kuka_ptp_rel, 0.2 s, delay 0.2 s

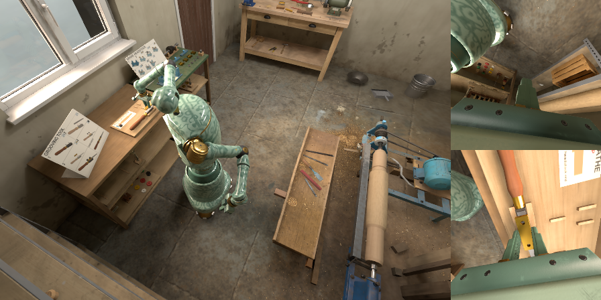R joints 73 123 -89 112 116 -73 -27, 212 -603 845, -1 0 -100, 58 -81 0, 23. L joints -52 0 67 120 117 -98 -57, 67 456 747, 45 -25 -86, 51 86 1, 0. Torso joints 238. Base. Camera 294 927 2059, -29 -53 -80, -88 48 0

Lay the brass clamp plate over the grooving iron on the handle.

R: PTP_REL {A1 0.08, A2 -0.81, A3 -1.31, A4 -0.65, A5 -0.90, A6 1.42, A7 -0.44}
R: GRIP(0.2)
L: PTP_REL {A1 -0.07, A2 -0.11, A3 0.02, A4 0.26, A5 -0.04, A6 0.03, A7 0.10}
